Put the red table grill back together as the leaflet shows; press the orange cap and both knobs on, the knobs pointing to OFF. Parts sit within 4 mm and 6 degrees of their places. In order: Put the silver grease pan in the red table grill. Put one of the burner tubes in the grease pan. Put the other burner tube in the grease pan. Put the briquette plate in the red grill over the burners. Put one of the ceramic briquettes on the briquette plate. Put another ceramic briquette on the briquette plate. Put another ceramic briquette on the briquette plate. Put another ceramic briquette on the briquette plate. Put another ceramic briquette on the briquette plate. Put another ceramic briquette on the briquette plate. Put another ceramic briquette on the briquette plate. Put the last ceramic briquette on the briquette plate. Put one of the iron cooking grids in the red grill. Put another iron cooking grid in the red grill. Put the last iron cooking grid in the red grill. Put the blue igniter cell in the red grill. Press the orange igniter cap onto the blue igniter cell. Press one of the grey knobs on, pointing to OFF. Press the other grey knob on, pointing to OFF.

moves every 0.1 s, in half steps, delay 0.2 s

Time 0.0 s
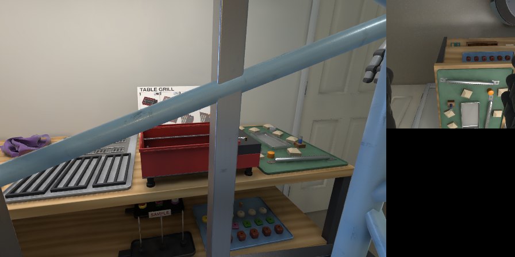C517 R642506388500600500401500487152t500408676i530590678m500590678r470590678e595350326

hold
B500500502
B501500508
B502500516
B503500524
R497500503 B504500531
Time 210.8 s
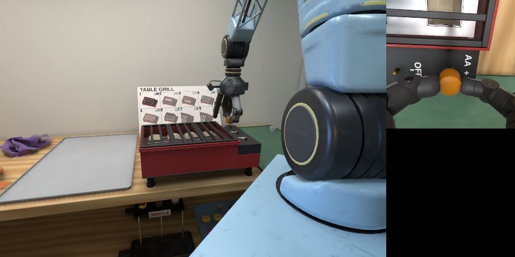C517 R537554451500600502480498598021t500476657i530599675m500520660r470599675e553406366

R499514498
R502512499
hold
hold
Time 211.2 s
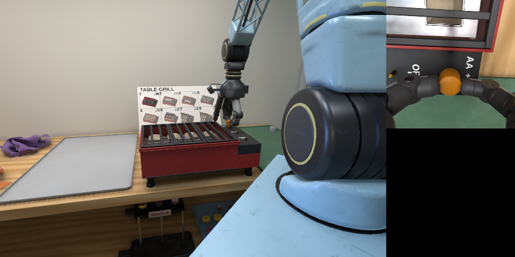C517 R538557451499600501480499598021t500476657i530599675m500520660r470599675e553407368

R500500500
hold
hold
R500504500
R500508500
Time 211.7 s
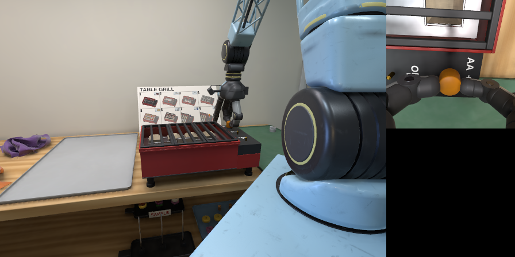C517 R538557451499600501480499598021t500476657i530599675m500520660r470599675e553407369

R500514500
R500518500
R500526500
R500532500
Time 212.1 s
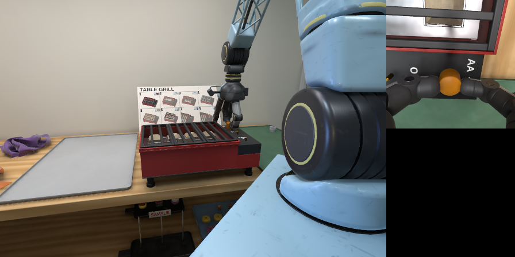C517 R537559451499600501480499598022t500476657i530599675m500521659r470599675e553407370

hold
hold
R502520499
R502510499
R502500499
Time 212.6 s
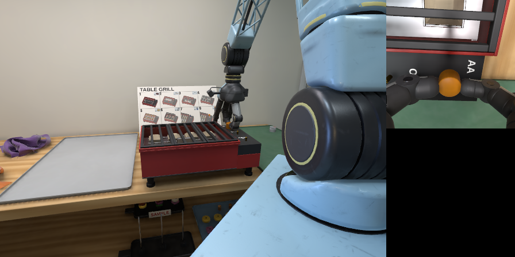C517 R537559451499600501480498598022t500475655i530599675m500521658r470599675e553407370

R502494499
R502492499
hold
Rm500464474r500499500
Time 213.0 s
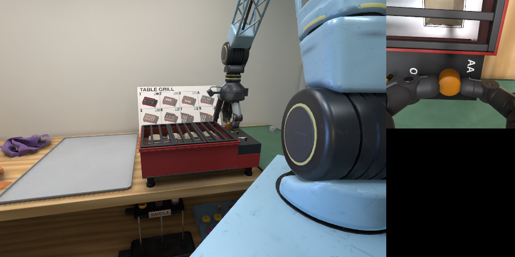C517 R537559451499600501480499598021t500476657i530599675m500520659r470599675e553407369

hold
Rt500517490m500471481
R502498499t500506497m500489495r500501500
Rt500499500m500499500
R500500500m500500501
Rt500499500m500500499
Rm500500499
Rt500497499m500502499
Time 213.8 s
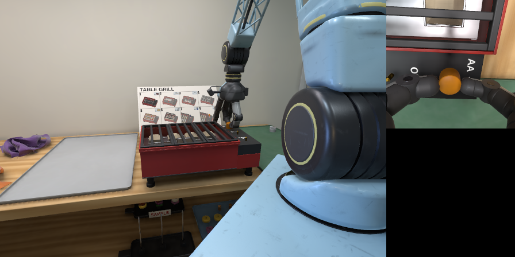C517 R537558451499600501480499598025t500473658i530599675m500522660r470599675e552407369

Rt500494500i500508495m500507500r500508495
Rt500493500i500515491m500508500r500514491
Rt500497500i500516490m500505500r500515490
Rt500500501i500514490m500501500r500516489
R500498500i500509492r500513490
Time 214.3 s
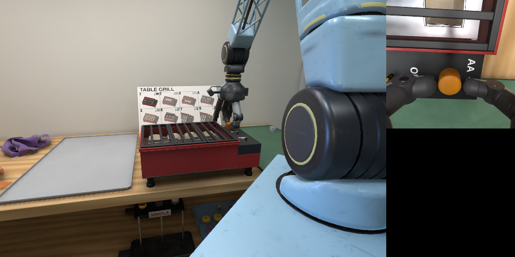C517 R538559451499600501480499598038t500468657i530610669m500529660r470608669e553407369

R500488500i500508493
R502478499500504500500t500501500i500506495r500503497
R502464499500520500500r500505496
R501458502500538500500
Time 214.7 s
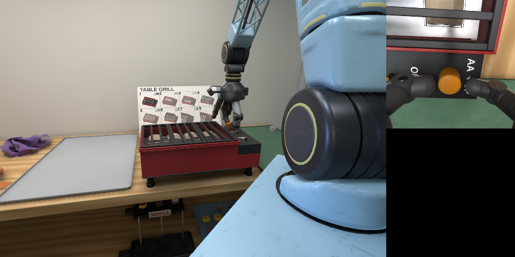C517 R537557451499600501480499598037t500469658i530622659m500529660r470620661e553407368

R502464510500554500500
R507480521500564500500r500501499
R510496528500568500500
R514506533502568499500
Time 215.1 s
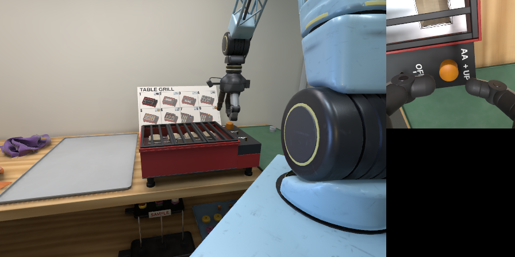C517 R538550452500600502505499600037t500469658i530625657m500529660r470625657e551405364

R515512535502568499500
R515514535502568499500t500498500m500502500
R512514534500570500500t500496500m500504500
R512514532500570500500
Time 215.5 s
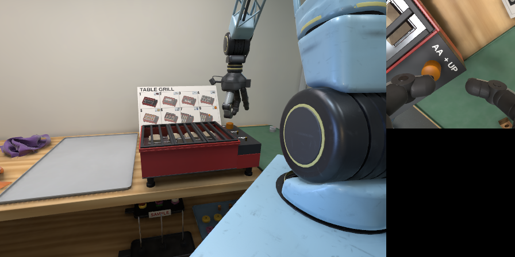C517 R541551460501600502558498581037t500469658i530624657m500529660r470625657e548408370

R514516533501568497500e486516534
R514516533501568497500
R514516533502568499500
R512516534502570499500
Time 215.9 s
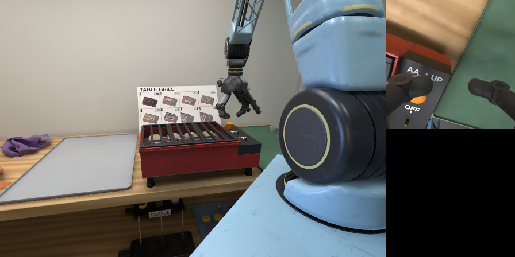C517 R544554467503600501591497542044t500465658i530624657m500533660r470625657e545411378

R514516533500570500500
R512516534500568500500
R514518533499568498500
R512518534499568498500
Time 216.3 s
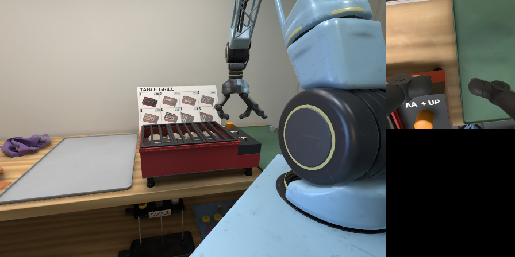C517 R547557474503600499600497491044t500465658i530624657m500533660r470625657e540416385

R512516534501568497500
R514516533502568499500
R512516532500570500500e482528534
R511516535500570500500e483530536
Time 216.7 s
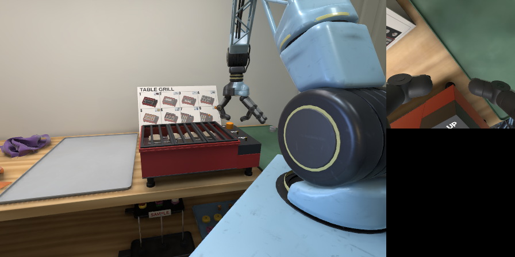C517 R550561481504600497583495444044t500465658i530624657m500533660r470625657e534422393

R511516536499568498500e480532535
R510516539499566498500
R509522557500556500500
R511528576500542500500
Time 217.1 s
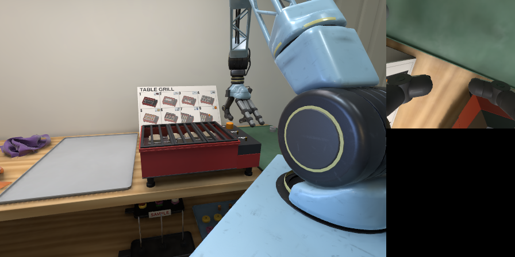C517 R552564487502600495550495413044t500465658i530624657m500533660r470625657e531427398

R507532593500524500500
R501530602
R492524602
R486518593
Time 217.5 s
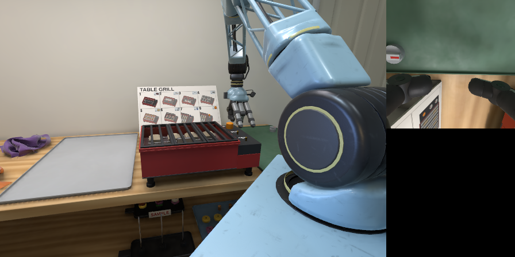C517 R554570505501600494518494402044t500465658i530624657m500533660r470625657e528443415

R483512571
R487506549
R492502527
R497500512
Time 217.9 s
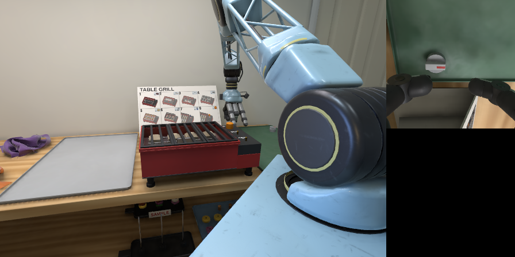C517 R551574523501600493519493402044t500465658i530624657m500533660r470625657e529456425

R497500503
hold
hold
hold
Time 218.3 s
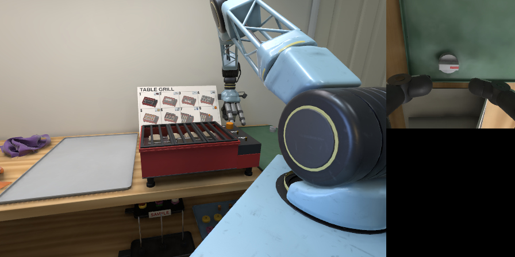C517 R550574525501600494519494402044t500465658i530624657m500533660r470625657e529457425

R502508499
R503522501
R503540501
R503548501t500499500m500498500
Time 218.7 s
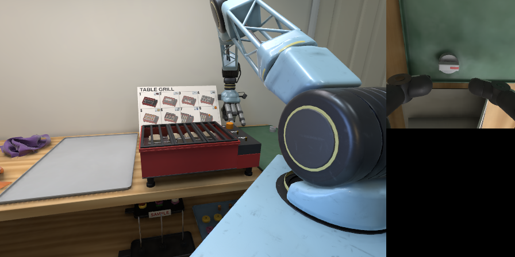C517 R550576525501600494519494402044t500465658i530624657m500533660r470625657e529457425

R502544499t500503500m500495500
R500532500t500506500m500492500
R500520500t500509500m500490500
R500512500t500511500m500489500
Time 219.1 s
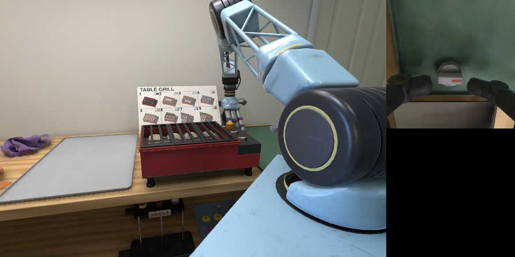C517 R551585526501600494519494402038t500467658i530624657m500528660r470625657e529463428

Rt500507500m500499500
Rt500505496i500498501m500486493r500497503
R499504498t500514491i500495504m500472483r500493506
Rt500520487i500493506m500463474r500493506
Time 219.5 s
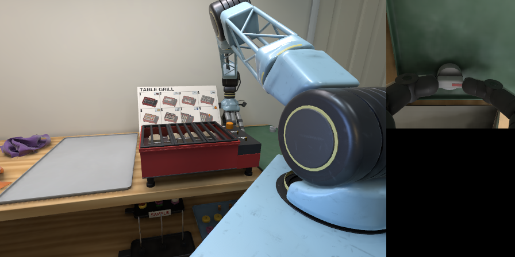C517 R551586526501600495519494402028t500473658i530624658m500525660r470624657e529463429

Ri500492506m500465477r500492506
Rt500524487i500492506m500463476r500492506
Ri500492506r500492506
Rt500523487i500492505r500492505
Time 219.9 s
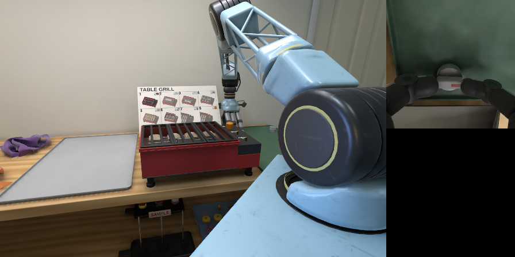C517 R551587526501600495519495402027t500473657i530614665m500523659r470615665e529463429

Ri500492505r500492505
Ri500492505r500493504
Ri500492505r500493504
R500494500
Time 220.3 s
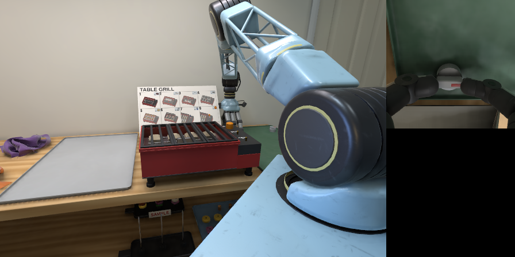C517 R551586525501600495519495402026t500473658i530605671m500523659r470605671e529463429

R500484500r500495502
R499462498
R500440496r500496502
R500416489e507450471
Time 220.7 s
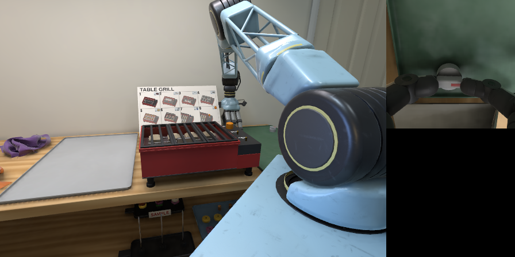C517 R551583525501600495519494402026t500473658i530599675m500522660r470598675e529461428

R500402480
R499396468
R498404455500498500500
R499418442500480500500
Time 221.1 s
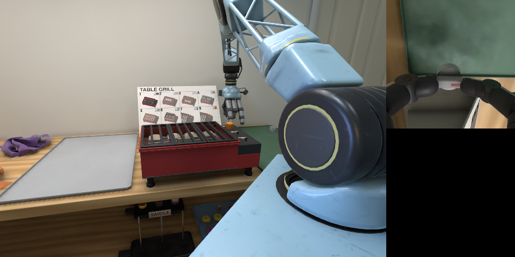C517 R551564521501600495519495402026t500473658i530599675m500522660r470596676e529449420

R500434435500458500500
R498454435498444501500
R498470440497436499500
R500482444499434498500
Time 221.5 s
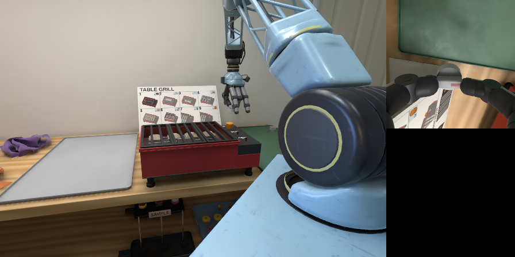C517 R550550510502600496539496408026t500473658i530599675m500522660r470596676e530437410

R497486442500432500500
R499492442500432500500
R501496441499434498500
R498500440497434499500e528464453
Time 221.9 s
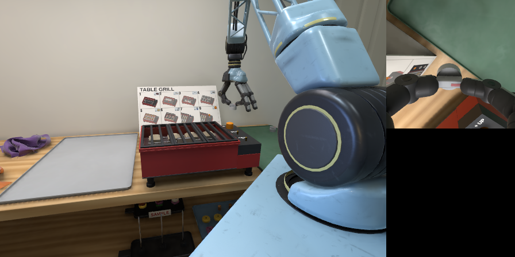C517 R550546497504600498582496442026t500473658i530599675m500522660r470596676e534424396

R497500438498434501500
R501500441500434500500
R496498441500434500500
R496498441499434498500
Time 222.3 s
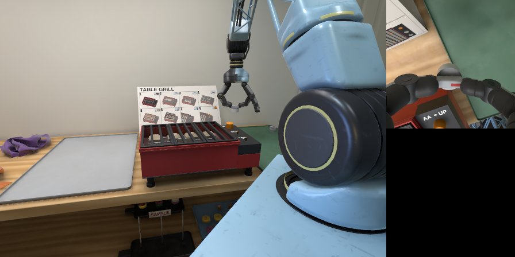C517 R550546485504600500598496482026t500473658i530599675m500522660r470596676e539418388

R498500440499434498500
R496500441498434501500
R496500441498434501500
R494500441498432501500
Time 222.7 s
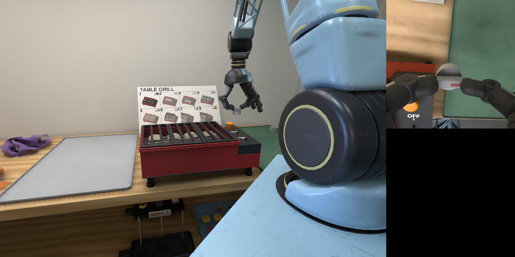C517 R549546471505600502593495536026t500473658i530599675m500522660r470596676e545410375

R494500440500432500500
R494500440500434500500
R492500440500434500500
R490500441497434499500
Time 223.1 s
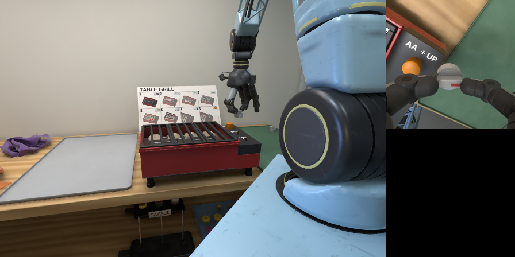C517 R548546459503600504564495577026t500473658i530599675m500522660r470596676e549405364

R488500442497434499500
R488500442498434501500
R486502443500434500500
R485504439500438500500
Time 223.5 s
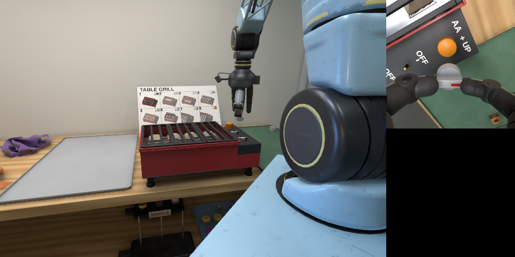C517 R545546446501600505520495598026t500473658i530599675m500522660r470596676e551402354

R484510437497446499500
R487514449497466499500
R489516465500484500500
R494514481
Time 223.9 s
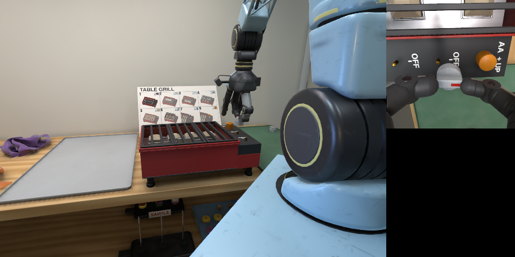C517 R542548434500600505482495598026t500473658i530599675m500522660r470596676e552400346

R499508492
R499504498498500501500
R500502500
hold
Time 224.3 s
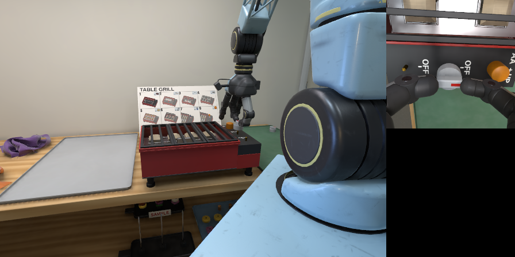C517 R541550431499600505480495598026t500473658i530599675m500522660r470596676e552400345

hold
R501504502497504499500
R499510503
R499514503497502499500
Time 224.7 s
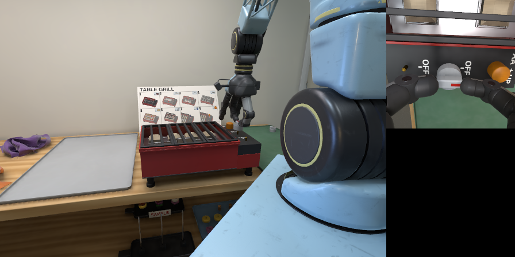C517 R542551431499600504481496598026t500473658i530599675m500522660r470596676e552400346

R500512500
R500512500
R500512500
R500508500
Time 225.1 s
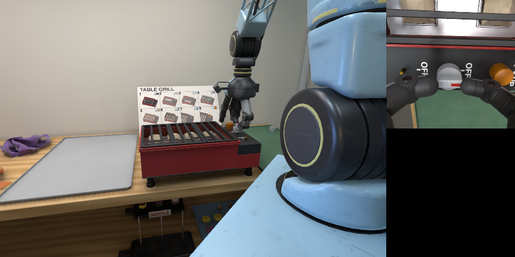C517 R541553432500600503481497598026t500473658i530599675m500522660r470596676e551401349

hold
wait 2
R500502500
R500506500
R500514500
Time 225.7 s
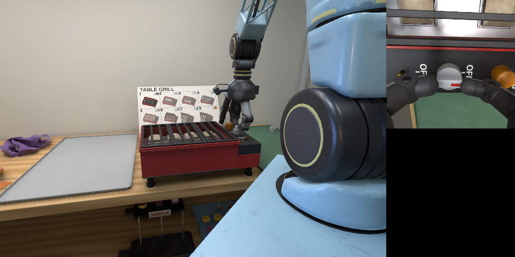C517 R541554432500600503481497598026t500473658i530599675m500522660r470596676e551401350

R500520500
R500524500
R500532500
hold
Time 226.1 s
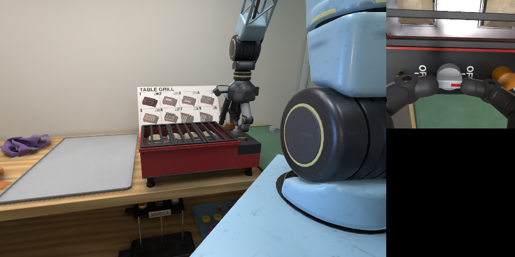C517 R541556432500600503481497598027t500473657i530599675m500523659r470596676e551401351

hold
R502518499
R502508499
R502500499
